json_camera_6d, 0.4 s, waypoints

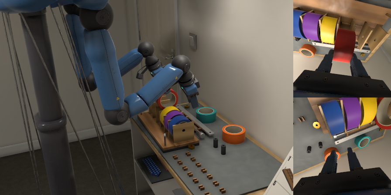R 204 21 1554, 30 68 66, -31 -59 75, 32. L 90 -41 1711, 42 80 43, -30 -33 89, 48. Base. Camera 814, -7 -93 -37
{"right": {"position": [0.204, 0.021, 1.554], "rotation": [-0.901, 0.432, -0.036, -0.312, -0.588, 0.746], "gripper": 0.032}, "left": {"position": [0.090, -0.041, 1.711], "rotation": [-0.857, 0.505, -0.103, -0.302, -0.329, 0.895], "gripper": 0.048}, "base": [0.000, 0.000, 0.000]}

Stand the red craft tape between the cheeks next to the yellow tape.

{"right": {"position": [0.203, 0.021, 1.555], "rotation": [-0.901, 0.432, -0.036, -0.312, -0.588, 0.746], "gripper": 0.032}, "left": {"position": [0.095, -0.016, 1.722], "rotation": [-0.850, 0.518, -0.096, -0.302, -0.330, 0.894], "gripper": 0.038}, "base": [0.000, 0.000, 0.000]}
